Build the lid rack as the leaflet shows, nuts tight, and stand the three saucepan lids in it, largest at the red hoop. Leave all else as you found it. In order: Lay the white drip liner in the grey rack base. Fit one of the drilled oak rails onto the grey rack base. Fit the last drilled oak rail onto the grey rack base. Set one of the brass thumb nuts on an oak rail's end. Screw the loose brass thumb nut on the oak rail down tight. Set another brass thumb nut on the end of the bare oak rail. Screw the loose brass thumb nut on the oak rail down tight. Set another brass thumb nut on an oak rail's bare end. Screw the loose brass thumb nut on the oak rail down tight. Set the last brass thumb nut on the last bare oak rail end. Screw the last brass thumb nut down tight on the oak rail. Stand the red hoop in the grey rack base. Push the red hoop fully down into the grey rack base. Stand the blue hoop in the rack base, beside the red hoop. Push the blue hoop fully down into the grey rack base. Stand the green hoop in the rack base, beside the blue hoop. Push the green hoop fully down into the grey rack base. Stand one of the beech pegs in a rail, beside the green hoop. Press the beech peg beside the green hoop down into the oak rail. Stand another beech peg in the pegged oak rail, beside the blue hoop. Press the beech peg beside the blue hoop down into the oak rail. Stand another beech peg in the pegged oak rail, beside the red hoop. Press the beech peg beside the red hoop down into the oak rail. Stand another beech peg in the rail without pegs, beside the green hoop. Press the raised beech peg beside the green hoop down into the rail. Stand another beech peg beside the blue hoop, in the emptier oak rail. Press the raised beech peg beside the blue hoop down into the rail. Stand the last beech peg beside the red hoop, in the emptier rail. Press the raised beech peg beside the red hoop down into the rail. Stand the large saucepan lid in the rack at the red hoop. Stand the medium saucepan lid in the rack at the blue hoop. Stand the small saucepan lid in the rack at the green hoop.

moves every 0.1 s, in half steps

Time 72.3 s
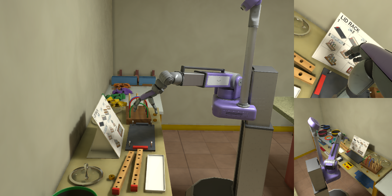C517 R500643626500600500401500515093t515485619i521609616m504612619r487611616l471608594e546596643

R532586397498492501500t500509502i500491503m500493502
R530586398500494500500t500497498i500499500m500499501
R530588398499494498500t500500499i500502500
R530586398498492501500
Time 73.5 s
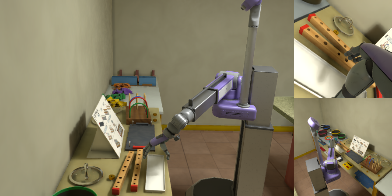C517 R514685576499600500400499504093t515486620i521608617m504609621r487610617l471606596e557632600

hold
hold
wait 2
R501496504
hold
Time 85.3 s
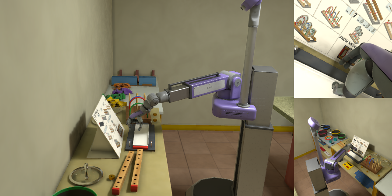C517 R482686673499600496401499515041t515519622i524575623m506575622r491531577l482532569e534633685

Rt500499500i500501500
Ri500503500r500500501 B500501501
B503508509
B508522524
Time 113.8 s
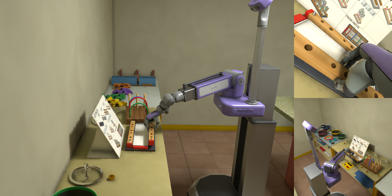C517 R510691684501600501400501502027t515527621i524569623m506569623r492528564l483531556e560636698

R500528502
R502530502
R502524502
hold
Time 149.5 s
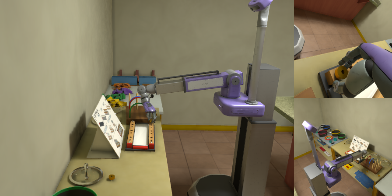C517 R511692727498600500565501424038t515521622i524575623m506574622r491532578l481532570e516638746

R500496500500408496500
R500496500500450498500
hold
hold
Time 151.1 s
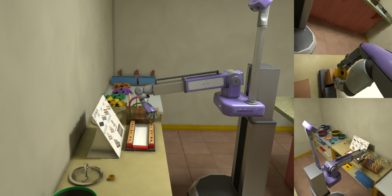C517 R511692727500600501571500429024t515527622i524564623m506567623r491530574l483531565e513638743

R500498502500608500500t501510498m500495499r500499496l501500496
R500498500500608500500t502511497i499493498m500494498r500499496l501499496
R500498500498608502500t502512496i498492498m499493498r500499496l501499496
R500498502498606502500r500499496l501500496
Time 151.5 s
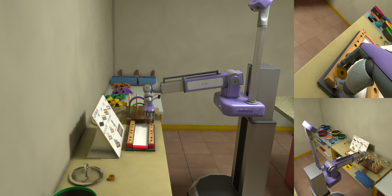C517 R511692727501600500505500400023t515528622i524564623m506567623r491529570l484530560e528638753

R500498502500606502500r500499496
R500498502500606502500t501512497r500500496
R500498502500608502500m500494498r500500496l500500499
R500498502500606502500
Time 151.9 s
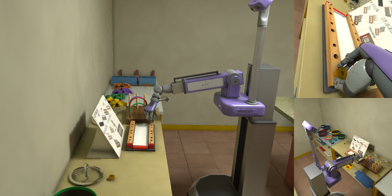C517 R511692727501600500436500423023t515528622i524565623m506567623r492529566l484531557e548637751

R500498504502606502500
R500498504502604502500r500500497
R500498504502602502500
R500498504500602502500
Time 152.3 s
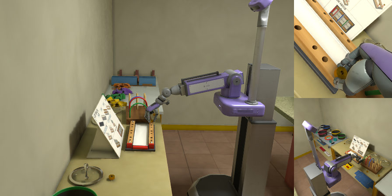C517 R511692727501600500403501475023t516528622i524565623m506567623r492528565l483531556e561637740

R500498504502598502500t499511497
R500498504502570502500
hold
R500498504500510500500
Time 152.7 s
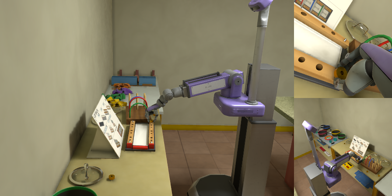C517 R511692727500600500403500523023t516527622i524564623m506567623r492528565l483531556e563637729

hold
hold
hold
R502500504500540498500t499516495i499490498m500493498r500501498l500500502
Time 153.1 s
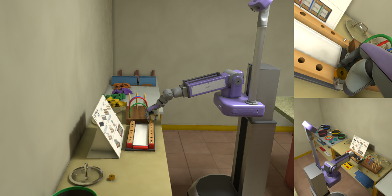C517 R511692727500600500403500525023t515527622i524564623m506566623r492528565l483531556e563637729

R502500504500580498500t501527489i498484496m500487495r500501499
R500500504500604500500t502535483i496479494m499482492
R500498506502600500500t503535483m499481492r500500498
R502498506502568500500t504536483i496479494m499481492l501500500
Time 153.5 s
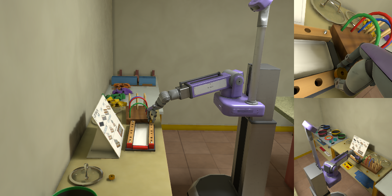C517 R511692727500600500438500579021t514528622i523563623m506565622r492529565l483531557e556637717

R504498506500530500500t504536483i497480494
R504498504t504534484i498483494m499484493
Rt503530487i497485496m499486494
Rt503527489i497487496m499488495
R504500504500522498500t502523491i497490497m499490496
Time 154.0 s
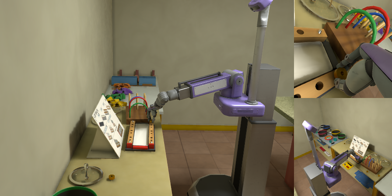C517 R511692727499600500443500582021t514527622i525562623m507565623r492529564l483531556e553637714

R504500504500560498500t502522492
R504500504500592498500i498490498m500491497
R504500504500604500500t502524491i498489497m500490496
R504498504500586500500t502527490i498487497m500488496
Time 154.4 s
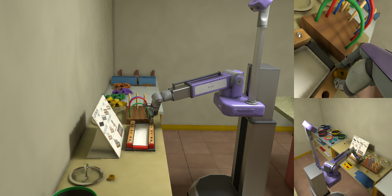C517 R511693727499600500492500600022t514527622i525562623m507565623r492529564l483531556e540638708

R504498502500546498500t503528489m499487495
R504498502500514498500t503530488i497485496
Rt503529488i497487496
Rt503528489
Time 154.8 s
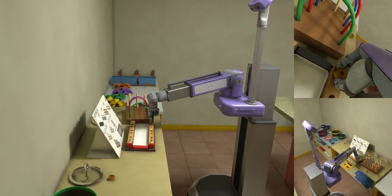C517 R511693727500600501513499599021t514527622i525562623m506566623r492529564l483531556e535638707

R502500502498504500500t503526490i497488497m499488495
R504500504498536500500t504529488i496486496m499486494
R504500504498572500500t504532486i496484495m499485493
R502500502498594498500t503531487m500486494
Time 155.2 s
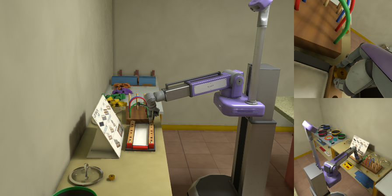C517 R511693727499600500536500593021t515527622i524562623m506565622r492529564l483531556e529638708

R504500502498592498500
R504498502500560498500t503533485i497483495m500485494
R502498502500526500500
hold
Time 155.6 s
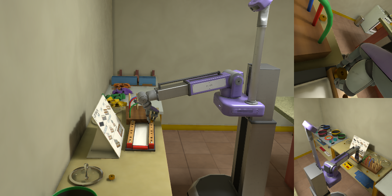C517 R511693727500600501572499569021t514528622i525562623m506566623r492529564l483531556e518638711

Rt504532486
Rt504530488i497485496m499485494
R502500502498496500500t502516495i498492498m500493497r500500499
R502500502498492500500t500501500i500501500m501500500r500500501
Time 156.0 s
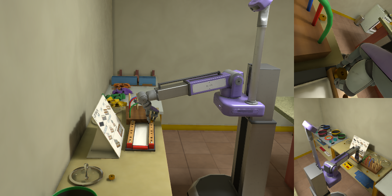C517 R511693727500600500572500570022t514527622i525562623m506566623r492529564l483531556e518638712

R502500500500470500500t500499500m500501500r499500500
R500500498500432500500i500501500r500500499
R502500498500400500500t499500499i500501500m500501500r500500499
R502498498500386500500t499500500m500501500
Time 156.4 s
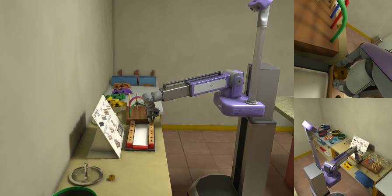C517 R511693727501600500532500595027t514525622i525565623m507567623r492529565l483531557e527638708

R502498500500384502500t499496500i500504500m500505500r500500501l500500501
R502498500498384502500t500494500i500513500m500508500r500500503l500499505
R502498500500384502500t501495500i498511499m500508500r499501509l500500508
R504498500500386502500i499505500m500503500l500500506
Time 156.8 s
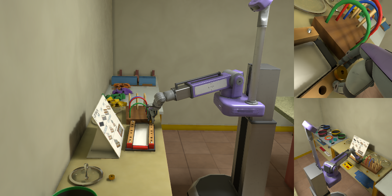C517 R511693727501600500455500590041t514520622i524577623m507576623r492529571l483530562e547638710

R504498502500384502500t501500500r499501506l499502509
R504498504498386502500t500501500i500497500m500498500r500502504
R502496504498386502500r500501503
R500496504498390502500r500501502
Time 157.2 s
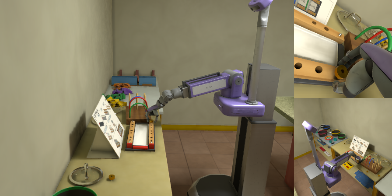C517 R512693727502600500406502533038t515521622i524574623m507574623r492531577l482532569e561637725

R500496504498396502500l500501502
R500496504498398504500
R500496504498400504500
R498496504498396502500l501500501
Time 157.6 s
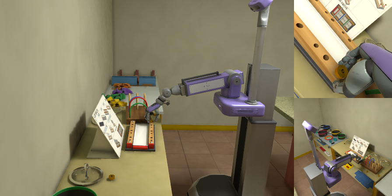C517 R512693727501600501406501466038t515521622i524574623m507574623r491531578l481532570e562637740

R498496502498390500500
R498496502496386500500
R498496502496384500500
R498496502496384500500
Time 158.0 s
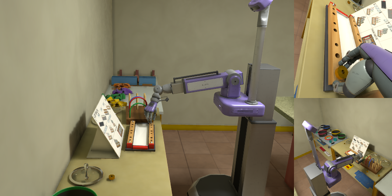C517 R512693727500600501457501410038t515521622i524574623m507574623r492531578l482532571e548638752

R498498502498384500500
R498498502498386500500
R498498502500386498500
R498498502500386498500
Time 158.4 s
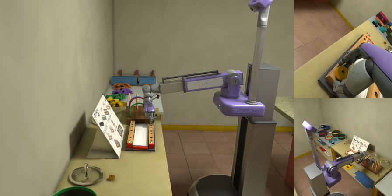C517 R511693727500600501532501405038t515521622i524574623m507574623r492531578l482532571e527638753

R498498500500386498500
R498498502500386498500
R498498500500394498500
R498496500500430498500
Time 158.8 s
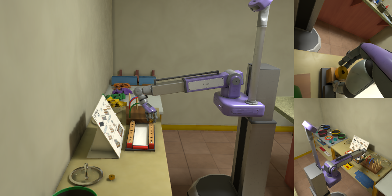C517 R511693727500600500587500451038t515521622i524574623m507574623r492531578l482532571e511639741

R500496500
R502498502500494500500
hold
hold
R502498500t500504500i500496500m500496500
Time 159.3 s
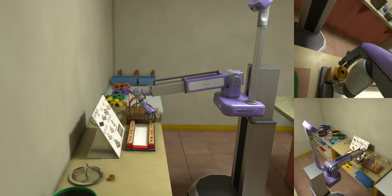C517 R511693727500600500590500457038t515521622i524574623m507574623r492531578l482532571e509639738

R504498500t500507500i500493500m500492500
Rt500510500i500490500m500490500
Rt500505500i500494500m500494500
Rt500501500i500496500m500498500
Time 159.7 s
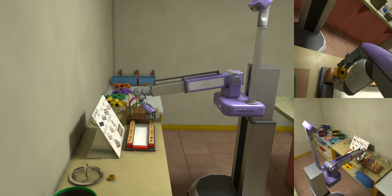C517 R511693727500600500590500457026t515526623i524566623m507567624r492531578l482532571e509639737

Rt501514495i499493498m499492496r500499498l501500499
Rt503528488i498487496m499485493r500499496l501499497
R502498502500506500500t505537482i497482494m499480491l502499496
R502498500500540500500t503532485i497484495m499483492r500499496l502499496
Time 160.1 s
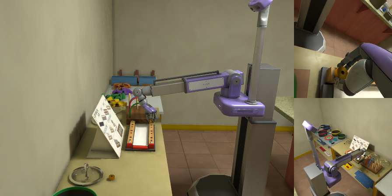C517 R511693727500600500589500454022t516528622i524564623m507566623r492530575l483531567e510639738

R502496500500578500500t502524490i498488497m499486494r500499496l502500496
R502496500500600500500r500499496l501499496
R502498500498598500500t502528488i498486496m500485493r500499496l501499496
R502496500498566502500t503531486i497484495m500483492r500499496l501499496
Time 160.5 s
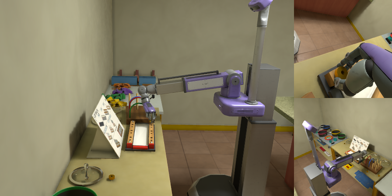C517 R511693727501600500544500410022t515528622i525564623m507566623r492529571l483530562e519639749

Rt504534483i497482494m499481491r500499496l501500497
R500496500t504531486i497485496m498482493r500499496
R500496500500500500500t504533485i497485495m498482492r500499496l500501498
Rt505534484i496483495m499481492r500500496
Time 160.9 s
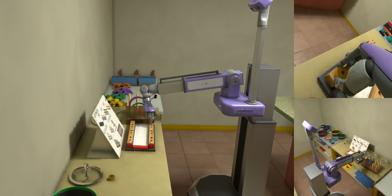C517 R512693727500600500538500407021t515528622i524564623m505566623r492528567l483530558e522639751

Rl500501499
R500498500500520500500t504533484i497484495m500482492r500500497l500501499
R500498500500558500500
R500498500500590502500t503532485m500483492r500501497
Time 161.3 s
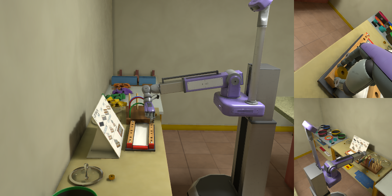C517 R512693727501600500514500401021t516528622i524564623m505565623r492528564l483531557e526639752

R498498500500604502500
R498498500500584502500
R498496502500546502500
R498498502500514502500
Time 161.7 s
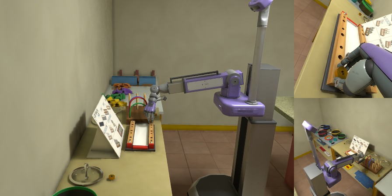C517 R511693727500600500468500405021t516528622i524564623m505565623r492529563l483531556e541638753

hold
Rt501532485
R498498502500506500500
R498498502500540500500
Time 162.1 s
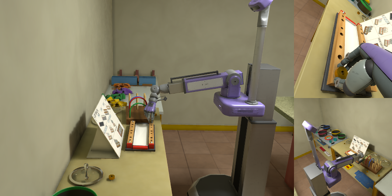C517 R511693727500600500463500407021t516528622i524564623m505565623r492529563l483531556e542638753

R498498502502576500500
R498498502502600500500
R498498502500600502500
R498498504500566502500t502529487i498485496m501484493
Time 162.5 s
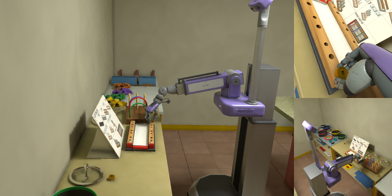C517 R511693726500600500415500447021t514528621i524564623m505566623r492529563l483531556e556638746

R498498504500528502500t503532485i497484495m501482492
hold
R498498504m499482492
Rm498483492
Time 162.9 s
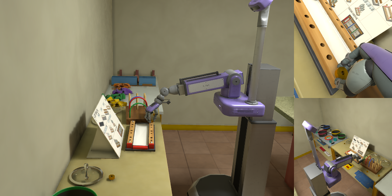C517 R511693726500600499412500452022t513528621i524563623m507566623r492529563l483531556e558638744

R498498504502520500500
R498498506502558498500
R498498506502588498500
R498498506500598500500
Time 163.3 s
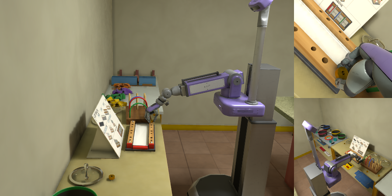C517 R511693726501600499400501491021t511528621i523563622m506566623r492529563l483531556e562637738

R498498506502586502500t506532485m499481492
R498498508502554502500
Rt511532486i498486496
hold
